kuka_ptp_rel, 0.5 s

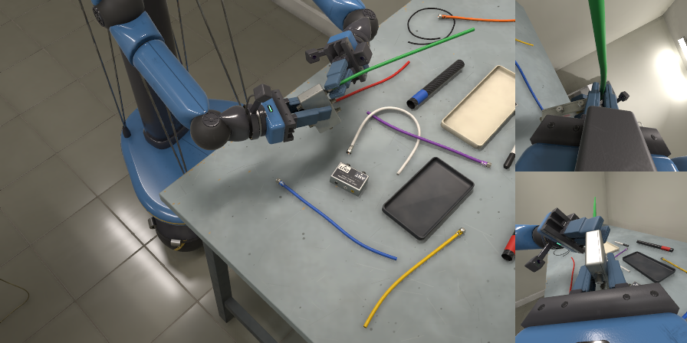R joints 15 3 78 89 -70 79, 559 -124 174, 56 82 -7, 83 -56 4, 24. L joints -15 16 61 107 -61 -56, 573 -106 224, 30 -94 14, -59 -7 80, 10. Torso joints 775. Base. Camera 876 -720 932, -35 44 -83, 79 61 -1

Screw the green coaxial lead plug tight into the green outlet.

R: PTP_REL {A1 -0.01, A2 0.17, A3 -0.29, A4 0.02, A5 0.01, A6 -0.06}
R: GRIP(0.9)
L: PTP_REL {A1 -0.11, A2 0.39, A3 -0.98, A4 0.90, A5 -0.15, A6 -1.09}
L: GRIP(0.4)
